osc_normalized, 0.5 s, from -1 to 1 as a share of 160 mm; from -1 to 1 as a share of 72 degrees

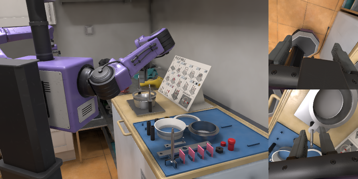R 574 -196 203, 1 1 -100, 100 -4 1, 30. L 470 381 292, 0 0 -100, 70 -71 0, 94. Base. Camera -587 -645 567, 87 38 -32, 39 -92 -5

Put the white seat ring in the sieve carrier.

[-0.047, -0.699, -0.125, -0.004, 0.001, -0.159, 0.37, 0.000, 0.000, 0.000, 0.000, 0.000, 0.000, -1.00, 0.000, 0.000, 0.000]
